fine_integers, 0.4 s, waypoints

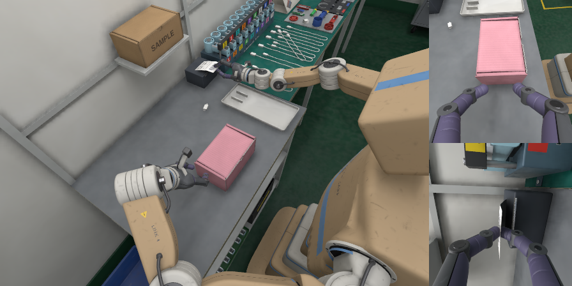R 754 -359 902, 99 0 -13, -13 0 -99, 0, tips 0 -7 145, 0 4 146. L 472 154 971, 2 -65 -76, -100 0 -2, 36, tips 0 27 146, 0 -26 147. Base. Camera 179 406 1644, 37 -45 -81, -82 -56 -7
75395,-35886,90230,-13050,12982,-11431,0,0,-716,14524,0,444,14554,47175,15366,97092,18137,-18271,6862,3593,0,2658,14595,0,-2594,14654,0,0,0

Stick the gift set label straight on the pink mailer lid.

69474,-35067,94888,-13234,12447,-11179,33,0,425,13976,0,-1230,13651,47211,15341,97068,18141,-18270,6852,3628,0,2683,14601,0,-2629,14662,9,2,4
